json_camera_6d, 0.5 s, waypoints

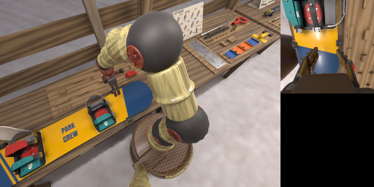R -186 -28 817, -1 48 88, -52 -75 41, 70. Base. Camera 865, 0 -48 -88
{"arm": {"position": [-0.186, -0.028, 0.817], "rotation": [-0.854, 0.452, -0.256, -0.519, -0.750, 0.410], "gripper": 0.070}, "base": [0.000, 0.000, 0.000]}

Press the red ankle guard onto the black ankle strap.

{"arm": {"position": [-0.120, -0.158, 0.948], "rotation": [-0.859, 0.448, -0.248, -0.512, -0.757, 0.405], "gripper": 0.070}, "base": [0.000, 0.000, 0.000]}
